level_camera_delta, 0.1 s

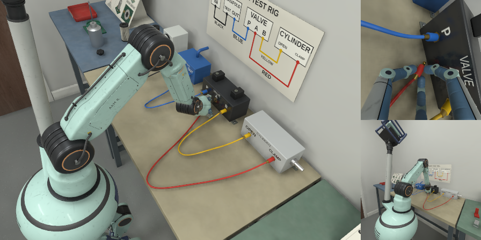R 146 906 940, 40 65 65, 91 -34 -22, 18, tips 0 -18 145, 13 8 145, -15 10 146. Base. Camera 924, 2 73 68, 100 -2 0

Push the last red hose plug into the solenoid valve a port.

R501498500500498500513t500495502i506504502m494502501
